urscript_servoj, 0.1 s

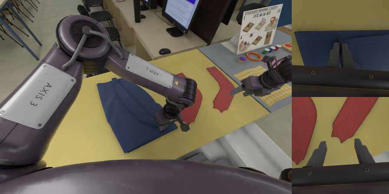R joints 47 88 -39 104 -82 0 109, 452 -450 299, 26 7 -96, -5 -100 -9, 55. L joints 104 -16 -119 89 -63 25 36, 328 -86 177, -16 15 -97, -37 91 20, 4. Torso joints 694. Base. Head 0 55. Camera 127 -4 739, 57 0 -82, 0 -100 0
servoj([0.8231, 1.5366, -0.6868, 1.8226, -1.4343, 0.0050, 1.9050]) # right
rq_move(127) # right
servoj([1.8218, -0.2778, -2.0825, 1.5576, -1.1068, 0.4408, 0.6278]) # left
rq_move(246) # left
set_torso([0.694])
set_base([0.000, 0.000, 0.0000])
set_head([-0.0006, 0.9614])

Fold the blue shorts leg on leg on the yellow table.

servoj([0.8230, 1.5364, -0.6869, 1.8217, -1.4344, 0.0049, 1.9046]) # right
servoj([1.8213, -0.2737, -2.0811, 1.5617, -1.1017, 0.4332, 0.6297]) # left
rq_move(255) # left
